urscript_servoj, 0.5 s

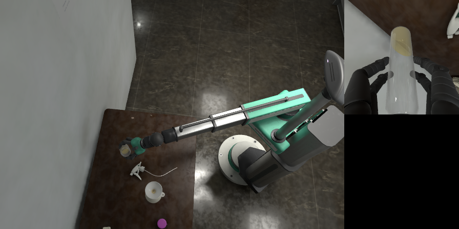R joints -70 166 187 -16 -44 -106, 439 933 191, 42 61 -67, -89 12 -45, 45, tips 19 -31 146, 18 30 146, -18 26 146, -18 -27 146. Torso joints 776. Camera -42 1083 1667, 30 -31 -90, -62 -79 6
servoj([-1.2211, 0.166, 0.187, -0.2729, -0.7700, -1.8505])
rq_move(163)
set_thumb([0.019, -0.031, 0.146])
set_index([0.018, 0.030, 0.146])
set_middle([-0.018, 0.026, 0.146])
set_ring([-0.018, -0.027, 0.146])
set_torso([0.776])

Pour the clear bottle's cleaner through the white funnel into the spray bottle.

servoj([-1.3197, 0.154, 0.175, -0.5117, -0.8006, -1.9384])
rq_move(193)
set_thumb([0.018, -0.014, 0.141])
set_index([0.018, 0.004, 0.139])
set_middle([-0.018, 0.004, 0.138])
set_ring([-0.018, -0.004, 0.138])
